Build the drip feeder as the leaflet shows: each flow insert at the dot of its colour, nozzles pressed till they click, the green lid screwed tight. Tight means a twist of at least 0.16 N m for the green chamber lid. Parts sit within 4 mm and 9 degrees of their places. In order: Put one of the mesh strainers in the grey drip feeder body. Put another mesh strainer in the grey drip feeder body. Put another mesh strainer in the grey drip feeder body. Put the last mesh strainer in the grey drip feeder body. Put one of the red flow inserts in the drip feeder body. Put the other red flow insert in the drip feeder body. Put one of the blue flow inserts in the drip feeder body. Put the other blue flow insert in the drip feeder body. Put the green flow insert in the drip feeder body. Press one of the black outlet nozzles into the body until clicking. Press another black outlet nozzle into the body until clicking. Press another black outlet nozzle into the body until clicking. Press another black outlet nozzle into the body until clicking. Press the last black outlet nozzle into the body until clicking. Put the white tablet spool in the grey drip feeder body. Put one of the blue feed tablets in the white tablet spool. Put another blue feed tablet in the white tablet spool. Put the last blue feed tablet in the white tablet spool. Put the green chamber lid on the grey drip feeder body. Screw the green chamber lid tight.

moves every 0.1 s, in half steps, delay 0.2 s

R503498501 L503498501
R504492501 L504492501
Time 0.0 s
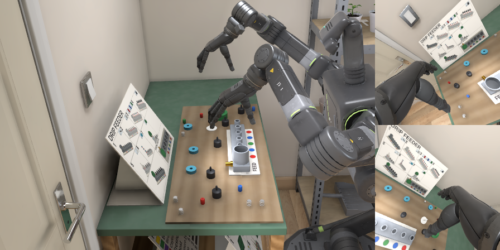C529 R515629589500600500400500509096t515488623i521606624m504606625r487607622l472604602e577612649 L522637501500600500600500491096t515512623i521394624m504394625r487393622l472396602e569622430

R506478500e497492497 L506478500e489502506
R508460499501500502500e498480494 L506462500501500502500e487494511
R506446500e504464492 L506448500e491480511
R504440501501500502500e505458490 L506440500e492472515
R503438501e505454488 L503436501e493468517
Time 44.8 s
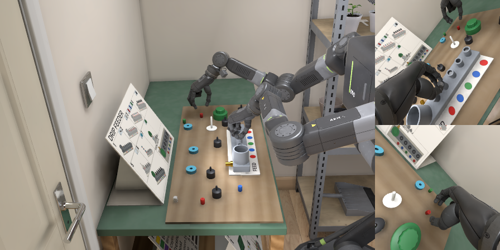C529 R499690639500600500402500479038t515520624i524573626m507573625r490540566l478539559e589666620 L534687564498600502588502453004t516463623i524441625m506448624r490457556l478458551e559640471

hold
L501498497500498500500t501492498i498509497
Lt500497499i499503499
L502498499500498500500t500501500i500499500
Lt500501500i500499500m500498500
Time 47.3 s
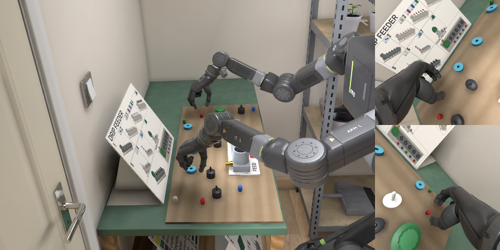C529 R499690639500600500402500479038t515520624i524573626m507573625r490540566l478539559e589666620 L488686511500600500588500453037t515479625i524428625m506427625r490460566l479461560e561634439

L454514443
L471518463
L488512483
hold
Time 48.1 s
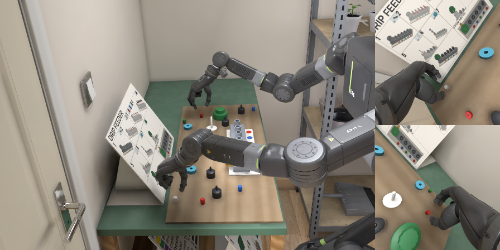C529 R499690639500600500402500479038t515520624i524573626m507573625r490540566l478539559e589666620 L474690494500600500588500453037t515479625i524428625m506427625r490460566l479461560e561635440

L502542499t500494500i500506500m500505500
L502544499t500494500i500506500m501505500
L501542497t500495500i500506500m501505500
L502530499t500495500i500506500m500505500
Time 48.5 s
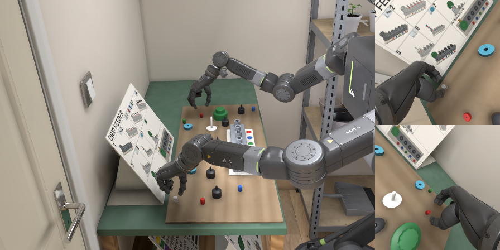C529 R499690639500600500402500479038t515520624i524573626m507573625r490540566l478539559e589666620 L474696495500600500588500453025t515473625i524433626m506433625r490460566l479461560e561637442

L502516499t500495500i500506500m500506500
Lt500495500i500506500m500506500
Lt500495500i500506500m500506500
Lt500498500i500506500m500503500
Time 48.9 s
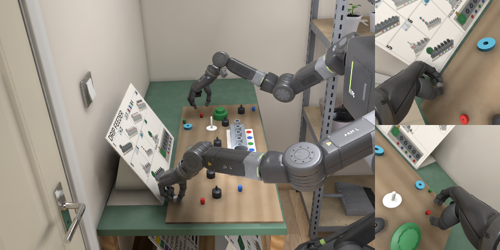C529 R499690639500600500402500479038t515520624i524573626m507573625r490540566l478539559e589666620 L474702495500600500588500453012t515467625i524441626m506440626r490460566l479461560e562640443

Lt500495498i499502499m500502499
L504496499t501489496i498504498m499504497r500500498l500499498
L509484508t502484494i498505497m499507496r500500497l500500497
L518472524t501489497i499505498m500505498l501500497
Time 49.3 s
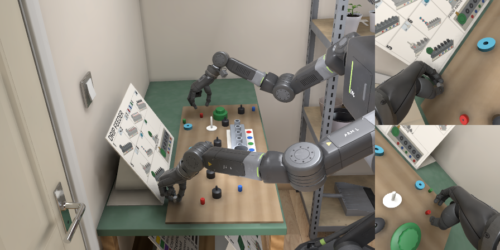C529 R499690639500600500402500479038t515520624i524573626m507573625r490540566l478539559e589666620 L474702495500600500588500453008t515466625i524444626m507442626r490460566l479461560e562640444

L538466553500502500500r500500497l501500497
L554472577r500500497e496488501
L566476594500504500500m499506497l500500498e495490510
L567478598t501489496i498505498m499507497r500500497l500500498e493494519
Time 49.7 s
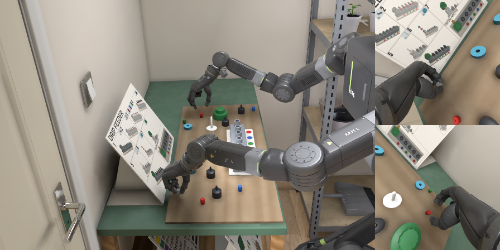C529 R499690639500600500402500479038t515520624i524573626m507573625r490540566l478539559e589666620 L478697502500600500588500453006t515464624i524444625m507442626r490460562l479461556e562639442

L570480601t501488496i498506498l500500498e492498528
L570482599500502500500t501486495i498507497m500508496r500499497l500499498
L570480599500504500500l500499498
L570480599t500489496i499506498m500507497
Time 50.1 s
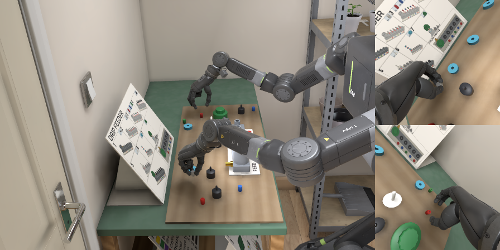C529 R499690639500600500402500479038t515520624i524573626m507573625r490540566l478539559e589666620 L491694521500600500588500452006t515464624i524444625m506442625r491460559l479461553e560638445

L570480599502504499500t500490497i499505499m500506498r499499499l500499499
L570480599t500491497i499504499l500499499e491496564
L570480599500504500500r499499499
L570478599r500499499l500499499
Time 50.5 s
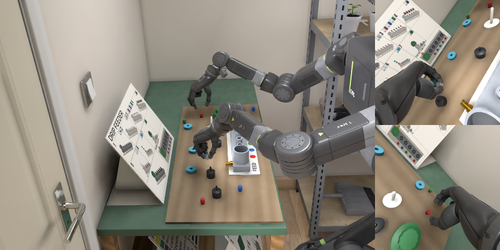C529 R499690639500600500402500479038t515520624i524573626m507573625r490540566l478539559e589666620 L504690540500600500586500450006t515464624i524444626m506442626r490459557l479459552e559638454

L569480597500502500500
L568480600502502499500
L567480598500504500500e505492587
L570480599e509488592
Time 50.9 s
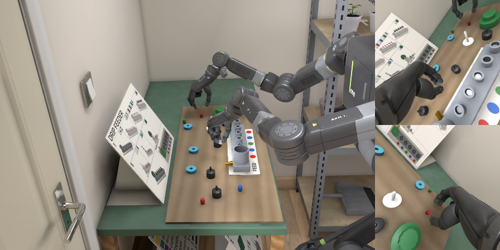C529 R499690639500600500402500479038t515520624i524573626m507573625r490540566l478539559e589666620 L517687560500600500586500448006t515464624i524444626m506442626r490458556l478458551e558638468

L567480596500504500500e514488590
L562486589e521492586
L549496566
L532506540
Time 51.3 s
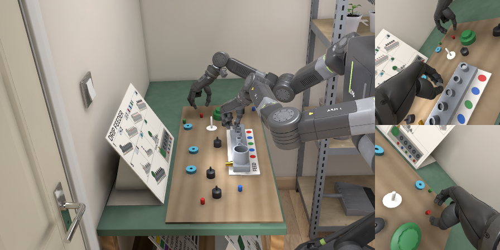C529 R499690639500600500402500479038t515520624i524573626m507573625r490540566l478539559e589666620 L530683579500600500584500446006t515464624i524444626m506442626r490458556l478458551e559636484

L516508516
hold
hold
hold
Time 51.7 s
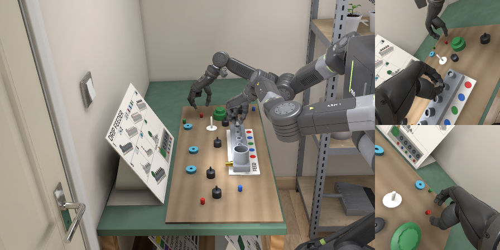C529 R499690639500600500402500479038t515520624i524573626m507573625r490540566l478539559e589666620 L535684587500600500584500446006t515464624i524444626m506442626r490458556l478458551e562636494

hold
R502510499t500505500i500494500m500495500 L502500499
R502524499 L504502499
R502540499i500494500 L504506499
R502544499t500504500i500494500m500495500 L504508499
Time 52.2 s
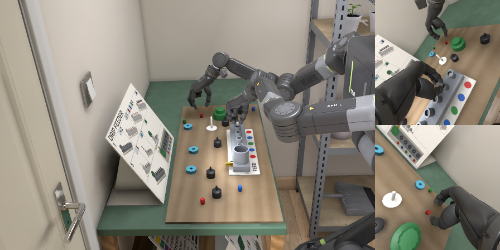C529 R499691639500600500402500479033t515522624i524570626m507571625r490540566l478539559e589666620 L535685587500600500584500446006t515464624i524444626m506442626r490458556l478458551e562636494

R501540497i500494500 L501508497
R501528497t500503500i500494499m500495500 L501506497
R503514497t500504500i500494499m500495500 L501502497
R504504499t500504500i500495500m500495500
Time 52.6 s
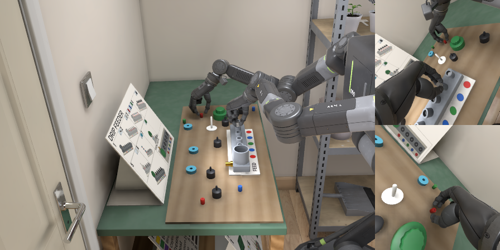C529 R498699639500600500402500479022t515527624i524563626m507565625r490540566l478539559e591668619 L535686587500600500584500446006t515464624i524444626m506442626r490458556l478458551e563637494

Rt500504500i500496500m500495500
Rt500504500i500496500m500495500
Rt500504500i500495500m500495500
R501496497t500504500m500495500
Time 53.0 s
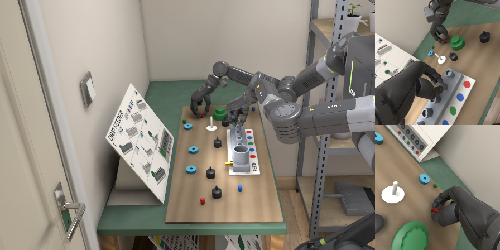C529 R499701639500600500402500479011t515531624i524557625m507559625r490540566l478539559e591669618 L535687587500600500584500446006t515464624i524444626m506442626r490458556l478458551e563638494

Rt500501500i500499500m500499500 Lt499491497m500506497r500499500
Rt500507498i499498499m499498498r500500499
Rt501513496i498496498m499495497r500500497l501501498
Rt501515495i498494497m499493497
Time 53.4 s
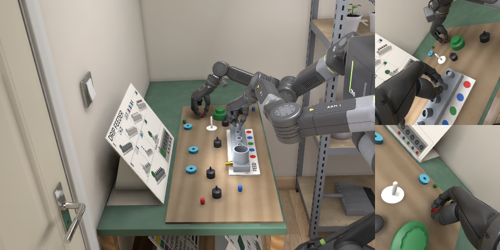C529 R499701639500600500402500479009t515532625i524554626m507556626r490540566l478539559e591669618 L535687587500600500584500446006t515464624i524444626m506442626r490457556l478458551e563638494

Rr500500497l501501497
R501496497t501514496i499493498m500492497r500500497
R501496496i499493498r500500497l500500498
Rr500500497l500500498 Lt500489497i499504498m499507497
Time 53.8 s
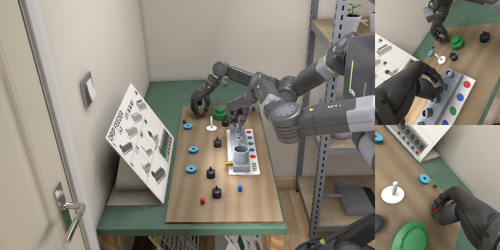C529 R499701639500600500402500479006t516535624i524554625m506556625r490540563l479540556e591669618 L535687587500600500584500446006t515464624i524445625m507442625r490457556l478458551e563638494

hold
Rm499492496r500501497l500501498
Li499505498
Lt500494498i500502499m500504498
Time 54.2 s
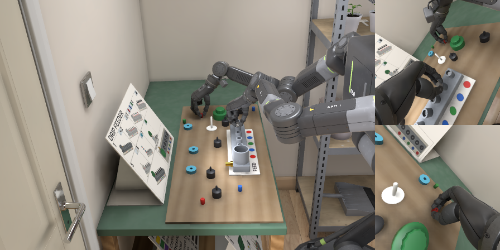C529 R498701639500600500402500479005t516534624i524554625m507556626r490540560l479540554e591669618 L535687587500600500584500446006t515464624i524445625m506442625r490457556l478458551e563638494

Rt500513495r499501498l500501498 L501498497500498500500t500501500i500500501m501500500
R503486497 Li500499500m500499500
R506470494e497500499 L504498499500498500500t500502500i500498500m500498500
R519454481500498500500t500513496r500501499e506508498 L504496499t500502500i500497500m499498500
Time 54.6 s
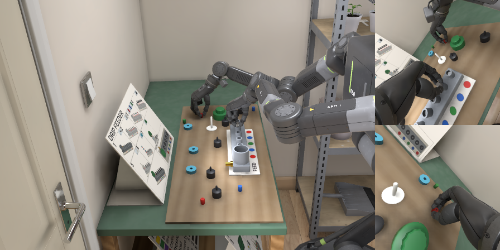C529 R498701639500600500402500479005t516535624i524553625m506556626r490542557l478542552e591669618 L535687587500600500584500446008t515465625i524444626m506441626r490457556l478458551e563638494

R540450456500494500500 L503494497t500502500i500497500m500497500
R561454434500490500500 L501480496t500507500i500491500m500492500r500500503l500502503
R571462420500490500500 L501462496t500512500i500486500m500488500r500501504
R576468417500490500500 L494448481501498502500m500490500r500504505l501502506
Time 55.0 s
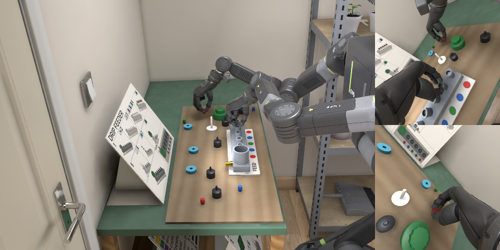C529 R503693634500600500403500477005t516534624i524553625m506556625r490542556l478542551e593671618 L535687587500600500585500447014t514468625i524441625m506438626r490457556l478458551e563638494

R577472414499490498500 L482446449501494502500r500502505l500500504e476462457
R577472414499490498500 L467462418500492500500r500500504l500500502e468456428
R575472413497490499500 L460484395499492498500r500499503l500500502e471470411
R574474415497490499500 L458504390499492498500t501501500r500500502e481498403
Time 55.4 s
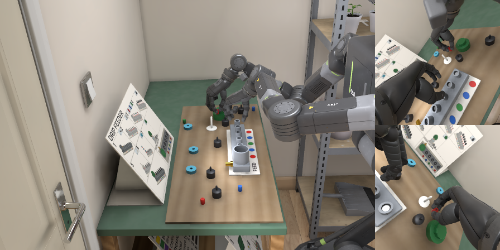C529 R517687619499600501404500470005t516534624i524553625m506556625r490543556l478542551e603679615 L533678582499600500586501449037t514479625i524428625m506427626r490460562l478460557e560634491

R571478420499490498500 L458510388500492500500r500500502e492520402
R561486434499490498500 L456512388500492500500l501500501e498520402
R544498454 L455512386500492500500r500500501e502514403
R525506473 L455512386500492500500l500500501e507506405
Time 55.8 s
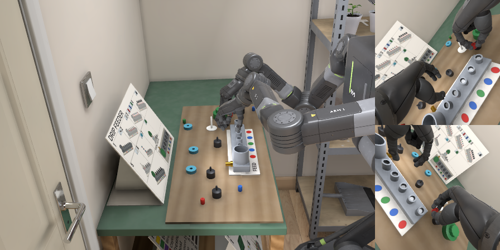C529 R531683603499600501407500464005t516534624i524553625m506556625r490543556l478542551e610684612 L524678561500600500589500454038t515480625i524427626m506427626r490459565l478460558e556631472

R511504488 L457512386500492500500l500501501e512504408
L457512386500492500500e515502411
L458514388500492500500e519502416
R501498497 L456512388500492500500e522500419
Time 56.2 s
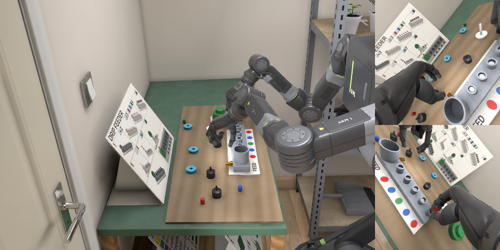C529 R535683599500600500407500463005t516534624i524553625m506556625r490543556l478542551e614686609 L516681539500600500591500458038t515480625i524427626m506427626r490460566l479461559e557633453

L455510386500492500500e526498424
L457512386500492500500e527496428
L457512386500492500500
L458512390500492500500
